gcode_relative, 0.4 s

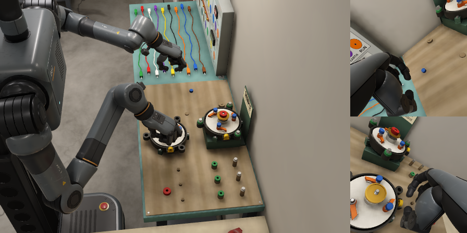R 431 -55 84, 0 0 -100, 93 -37 0, 9, tips 17 28 108, 25 64 109, 6 44 75, -13 40 67. L 485 282 91, 0 0 -100, -100 -1 0, 10, tips 17 -28 108, 26 -65 109, 6 -44 75, -13 -40 67. Base. Camera 367 -922 1148, 7 67 -74, 99 -10 1

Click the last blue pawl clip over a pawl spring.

T1 G91 G1 X-0.3 Y-83.8 Z20.4 A0.1 B0.0 C8.6 S9.0
T2 G91 G1 X66.5 Y-21.9 Z-41.0 A0.0 B0.0 C0.0 S10.4
